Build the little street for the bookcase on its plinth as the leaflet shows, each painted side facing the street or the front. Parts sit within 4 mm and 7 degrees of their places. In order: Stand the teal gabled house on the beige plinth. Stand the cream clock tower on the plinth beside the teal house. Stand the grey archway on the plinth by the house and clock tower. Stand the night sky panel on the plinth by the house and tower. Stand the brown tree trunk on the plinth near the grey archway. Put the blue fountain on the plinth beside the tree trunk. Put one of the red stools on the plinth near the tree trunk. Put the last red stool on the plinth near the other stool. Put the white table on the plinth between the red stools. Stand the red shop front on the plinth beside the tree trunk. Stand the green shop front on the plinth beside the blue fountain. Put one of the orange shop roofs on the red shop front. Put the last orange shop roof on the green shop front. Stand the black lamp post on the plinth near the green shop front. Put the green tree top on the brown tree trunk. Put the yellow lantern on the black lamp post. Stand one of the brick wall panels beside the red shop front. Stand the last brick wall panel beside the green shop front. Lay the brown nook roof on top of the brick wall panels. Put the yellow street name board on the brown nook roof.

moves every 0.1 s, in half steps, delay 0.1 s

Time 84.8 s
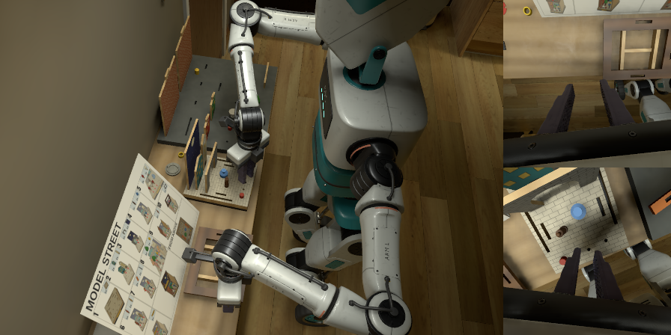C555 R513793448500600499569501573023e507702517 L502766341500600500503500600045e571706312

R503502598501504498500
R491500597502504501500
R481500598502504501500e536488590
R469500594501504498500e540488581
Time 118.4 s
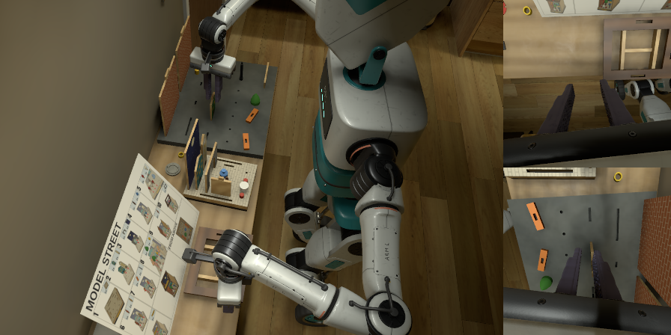C555 R485773509500600500405500530020e533696567 L502766341500600500503500600045e571706312

R494514535502480501500
R497520518502488501500
R500514507
hold
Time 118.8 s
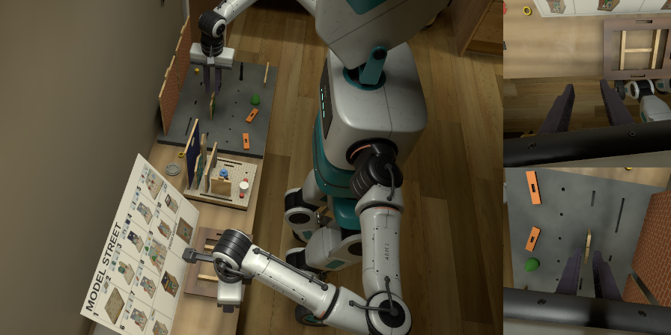C555 R484775517500600500401500515020e537698570 L502766341500600500503500600045e571706312

R500500500
hold
R498502499
R500512497
R500522497
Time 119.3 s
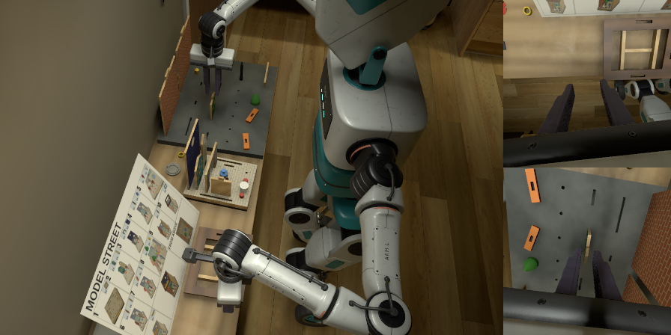C555 R484776517500600500401500514020e537699570 L502766341500600500503500600045e571706312

R500530497500500497500
R500534500
R500530500500500500500
R500524500
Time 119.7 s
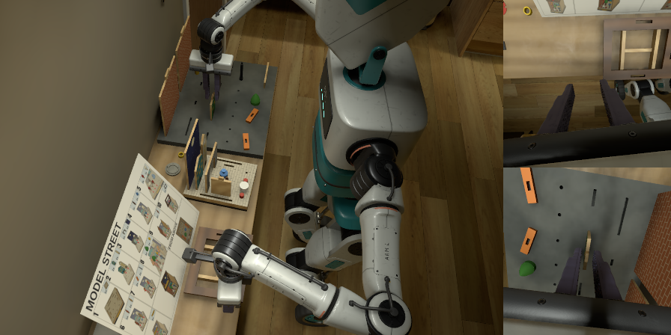C555 R484782517501600500401501514020e535701570 L502766341500600500503500600045e571706312

R500512500
hold
hold
R500500500500500500480
hold
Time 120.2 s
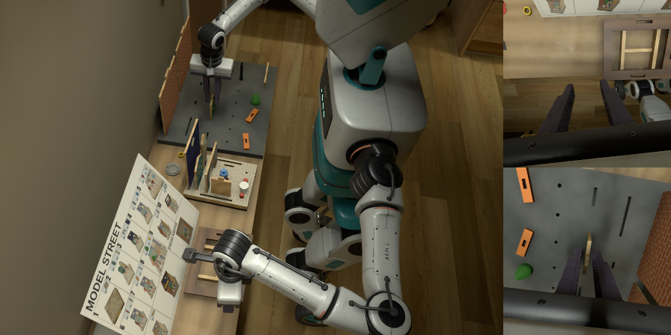C555 R484785517500600500401500514020e535702570 L502766341500600500503500600045e571706312

hold
hold
hold
hold
hold
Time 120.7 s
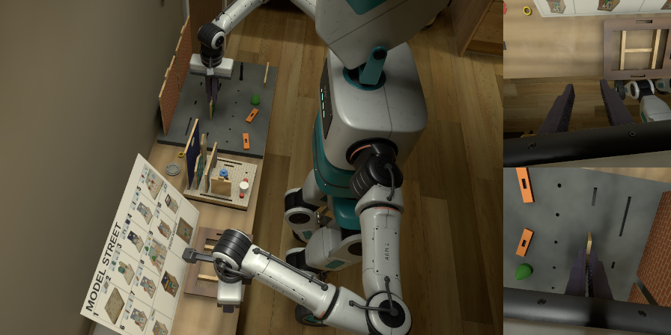C555 R484785517500600500401500514005e535702570 L502766341500600500503500600045e571706312

hold
R500488500
R500474500
R500462500e503478500
R502456497500502500500
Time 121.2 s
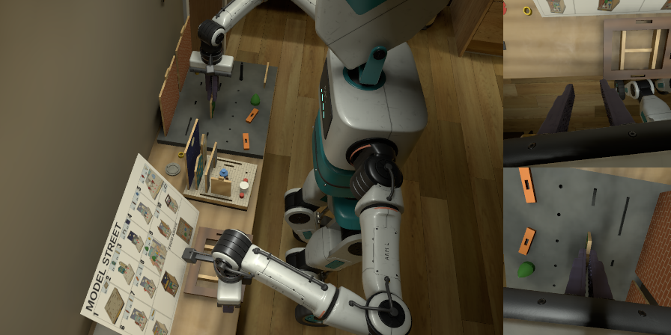C555 R484782517500600500401500514005e535702570 L502766341500600500503500600045e571706312

R509456484500514500500
R517462470500526500500
R522478459500532500500
R523494455500534500500
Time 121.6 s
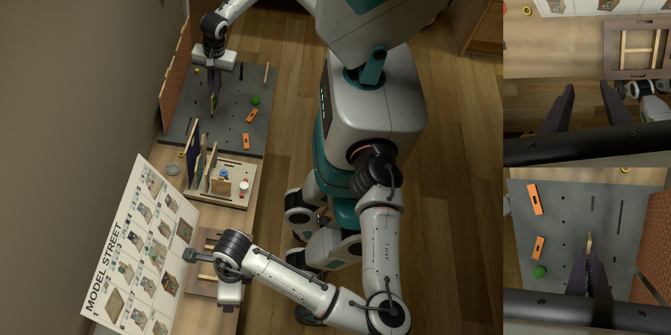C555 R487773513500600500404500527005e536697569 L502766341500600500503500600045e571706312

R524502453500536500500
R526502454498536499500
R526502454498536499500
R526502454498536499500
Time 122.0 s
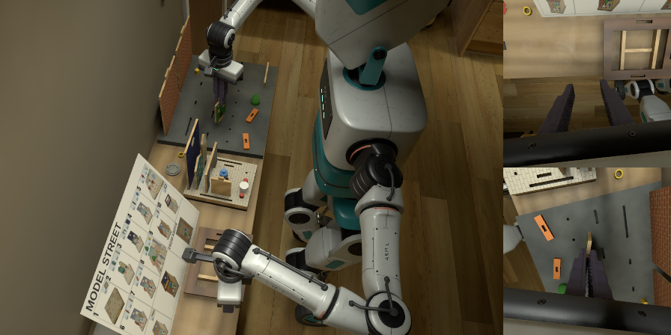C555 R492773502500600500415500552005e532696566 L502766341500600500503500600045e571706312

R526502454500536500500e479488475
R524502453500536500500
R524500453498536499500
R526500454498536499500
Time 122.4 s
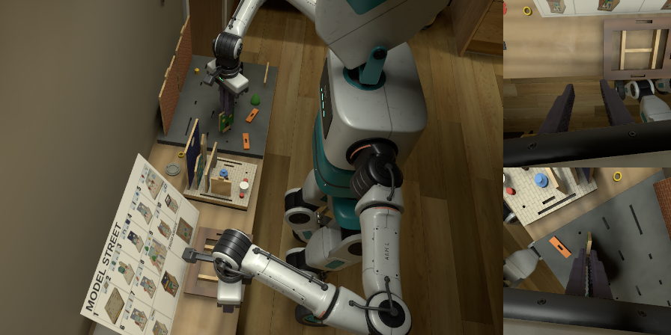C555 R497773492500600501432500573005e527694561 L502766341500600500503500600045e571706312

R526502454500536500500
R524502453500536500500
R520502455498538499500
R520500455498538499500
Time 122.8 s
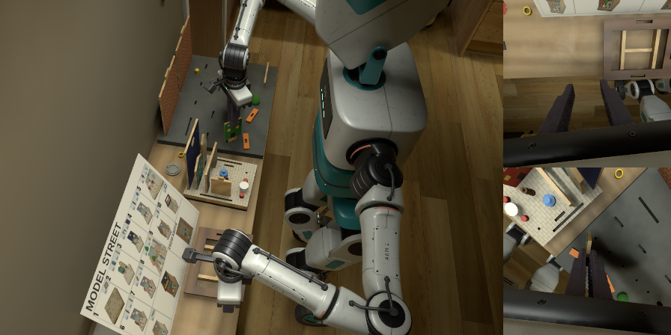C555 R502774482500600501455500589005e522693554 L502766341500600500503500600045e571706312

R517500456498536499500e481486464
R514500456498536499500e481490462
R512502457500536500500e481494462
R508502459500536500500
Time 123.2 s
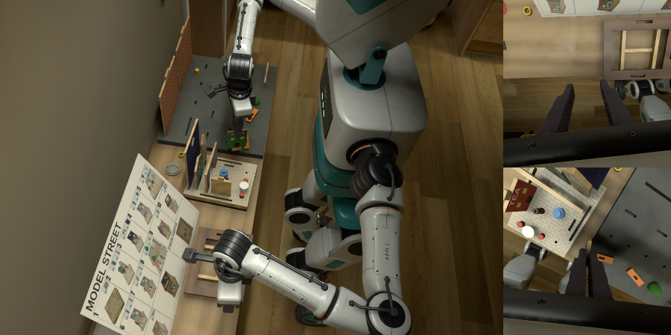C555 R506774472501600500481500598005e518691546 L502766341500600500503500600045e571706312

R495500462500536500500
R484500464498536499500
R477504471498532499500
R472506477499526502500
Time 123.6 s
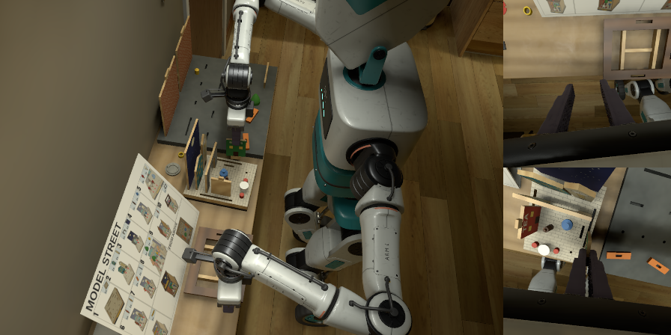C555 R504774464501600500508500600005e514691538 L502766341500600500503500600045e571706312

R478512486499518502500
R487518493500510500500
R495514496
hold
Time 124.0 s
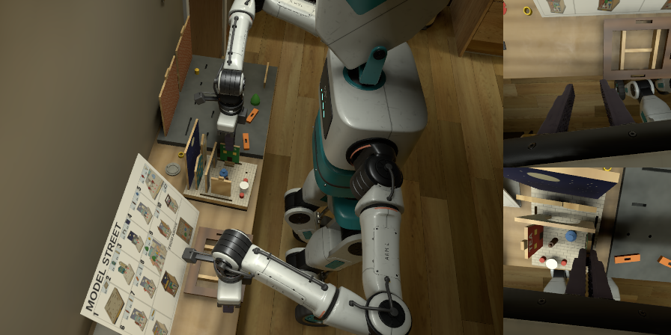C555 R500777462501600500520500598005e512693534 L502766341500600500503500600045e571706312

hold
hold
R499502502500500503500
R499506502
R500508500
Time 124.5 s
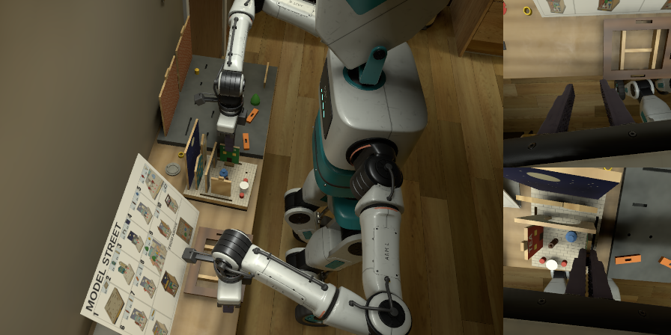C555 R500777462500600500520500598005e512693534 L502766341500600500503500600045e571706312

R500510500
R500510500
R500510500
R500512500
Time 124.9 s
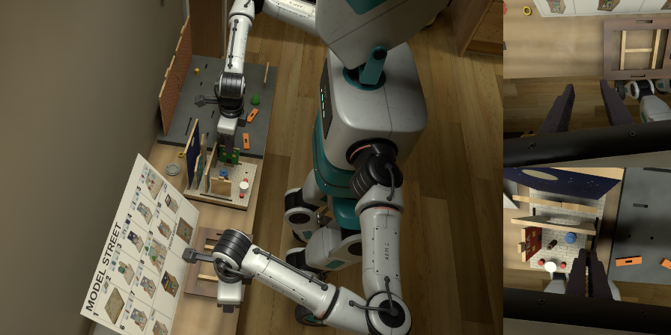C555 R500779462500600500520500598005e512694534 L502766341500600500503500600045e571706312

R500510500
R500510500
R500510500
R500510500
